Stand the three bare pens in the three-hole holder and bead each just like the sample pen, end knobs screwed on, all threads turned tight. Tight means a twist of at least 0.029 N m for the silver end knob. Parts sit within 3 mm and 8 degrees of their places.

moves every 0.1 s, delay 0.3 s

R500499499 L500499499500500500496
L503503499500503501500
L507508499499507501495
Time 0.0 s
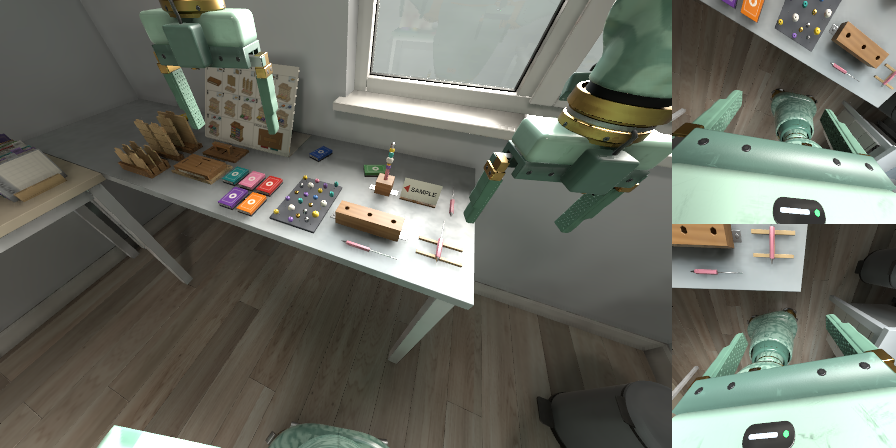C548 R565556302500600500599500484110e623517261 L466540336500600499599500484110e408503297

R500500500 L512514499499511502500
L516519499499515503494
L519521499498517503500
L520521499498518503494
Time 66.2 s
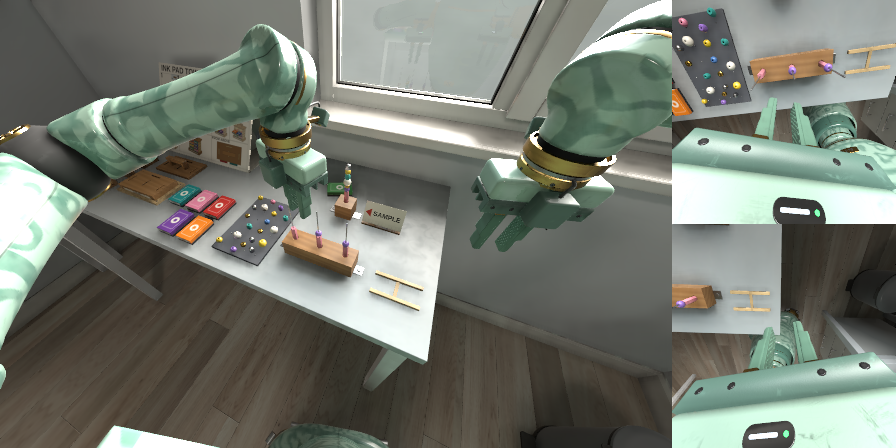C548 R561568301500600500599500484027e621509260 L485575325500600501572500431021e419539311

L457526503499484500500
L459529508499484501500
L461531512500485501500
L464532515500486500500
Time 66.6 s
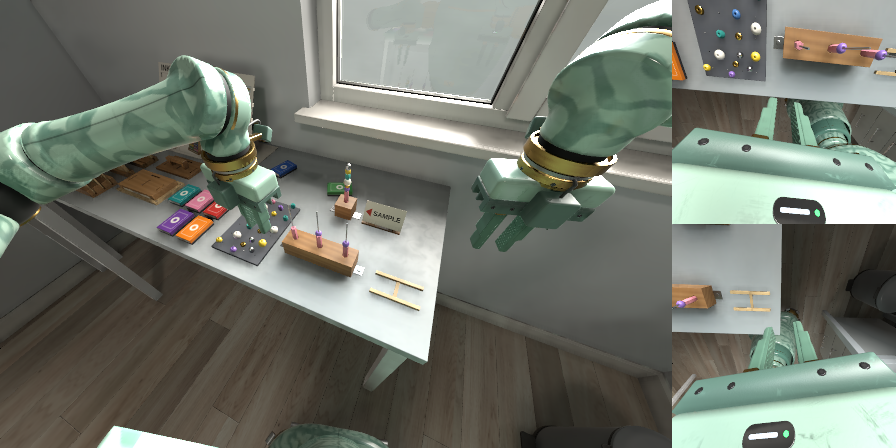C548 R561568301500600500599500484027e621509260 L465582321501600500586499450021e400542302

L466532517500486500500
L469532517501488500500
L474533514501490501500
L482530510501493501500
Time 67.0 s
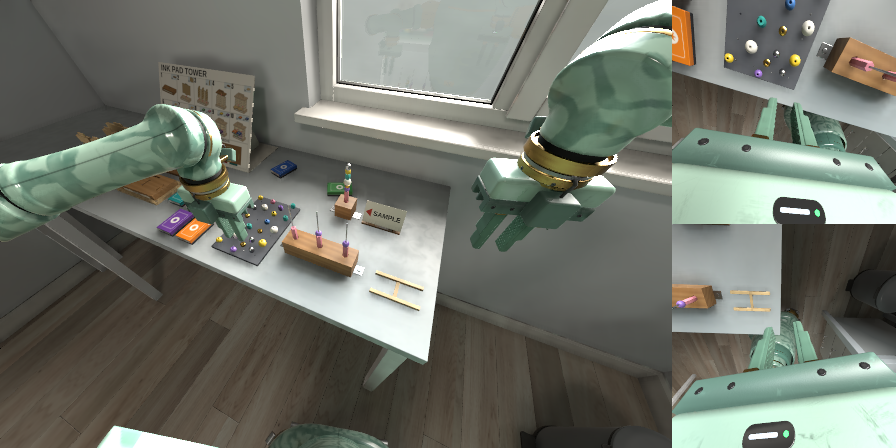C548 R561568301500600500599500484027e621509260 L447597328500600499596499473021e387550290

L492522505500496500500
L498513501
hold
L500501500
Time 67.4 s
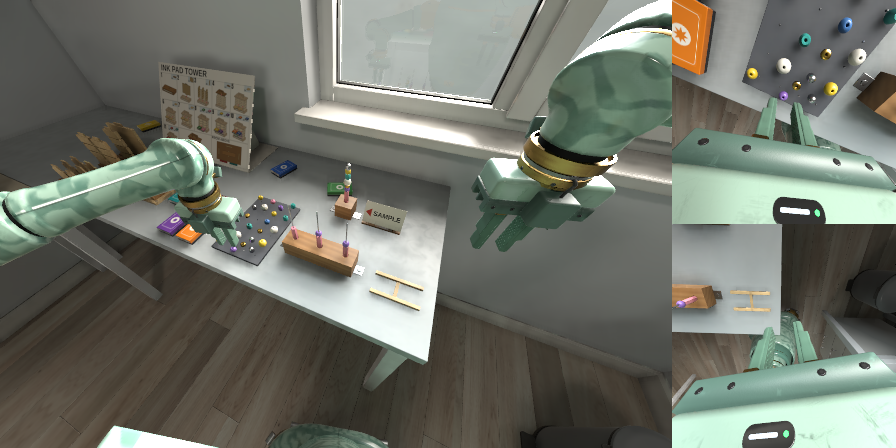C548 R561568301500600500599500484027e621509260 L440609333500600500599500483021e385554286

hold
hold
L500505500
L500511500
L500512499
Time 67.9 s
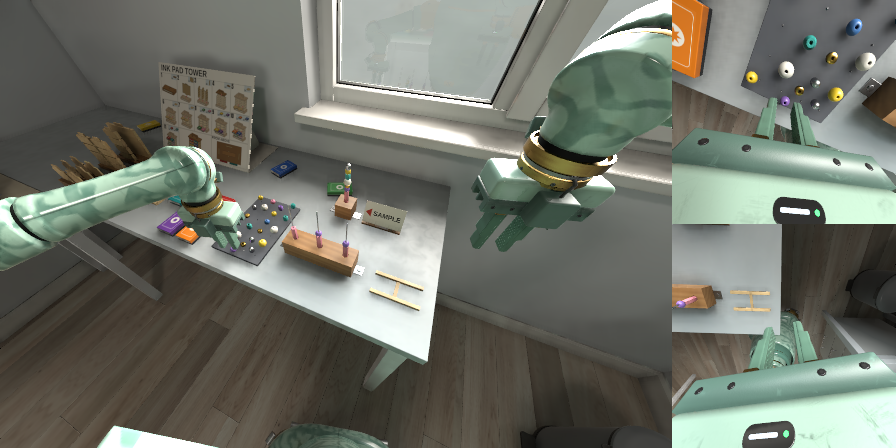C548 R561568301500600500599500484027e621509260 L439611333500600499599500484021e385556286

L501509499
hold
L500501500
hold
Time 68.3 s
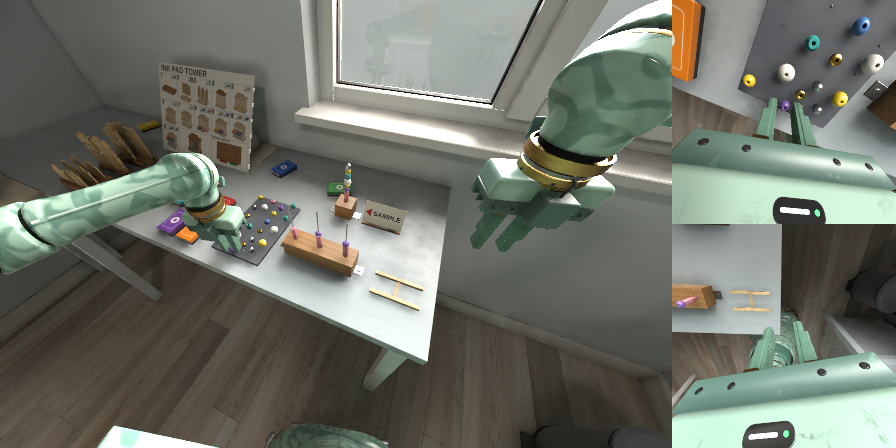C548 R561568301500600500599500484027e621509260 L439616333500600499599500484021e385558286

L500499499501500500489
L500499499
hold
hold
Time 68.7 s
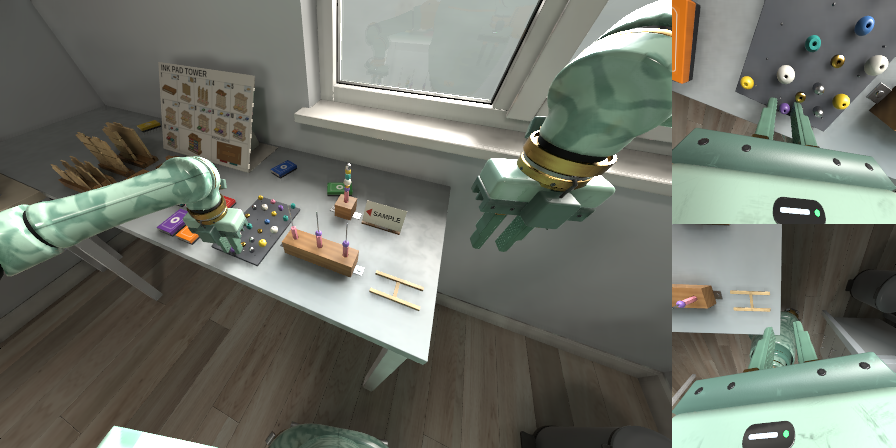C548 R561568301500600500599500484027e621509260 L439616333500600500599500484021e385558286

L500493500
L501482499500500500496
L507470500
L518463501
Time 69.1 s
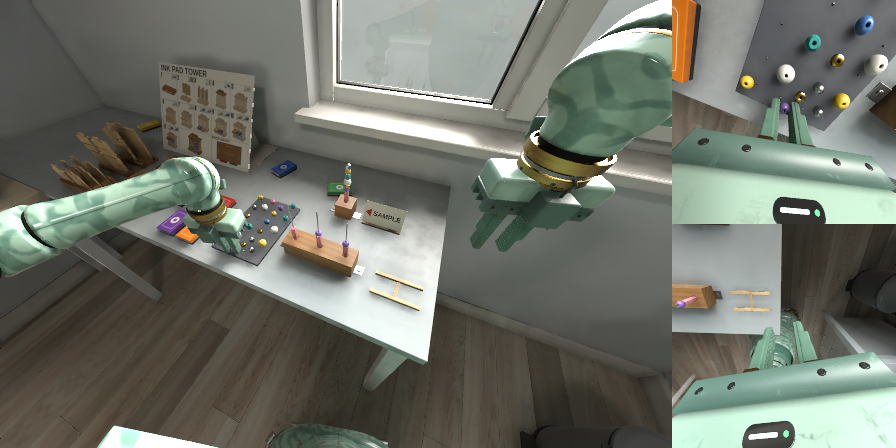C548 R561568301500600500599500484027e621509260 L439616333500600500599500484014e385558285

L526460502
L530460503
L532461503e522484524
L533462503e524482523
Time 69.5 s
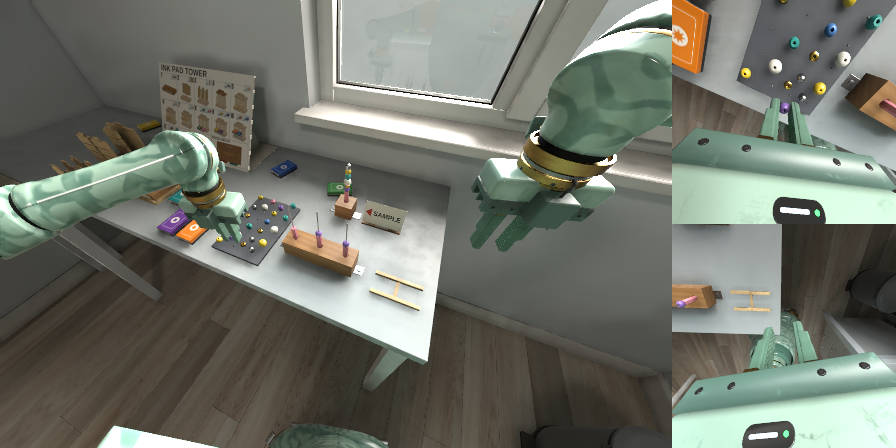C548 R561568301500600500599500484027e621509260 L445603334500600501599500484014e386554289

L534464503e527479523
L536467503
L538473503
L539480503
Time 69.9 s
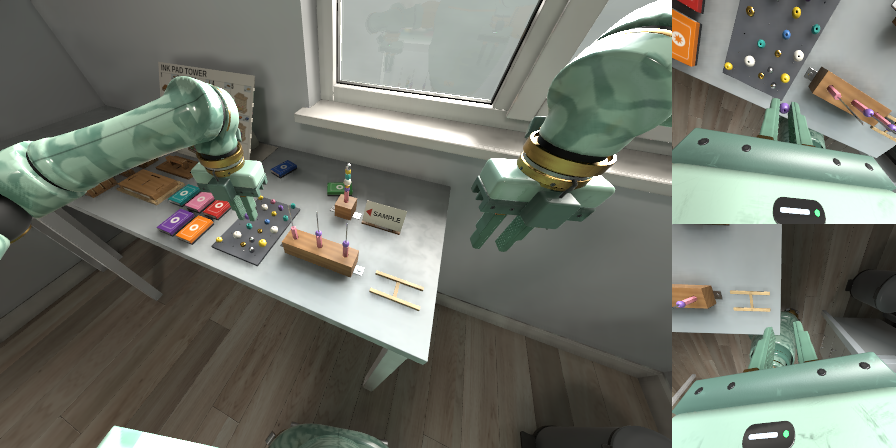C548 R561568301500600500599500484027e621509260 L460584335500600500599500484014e399543301

L534490503
L523499502
L511503501
L504502500
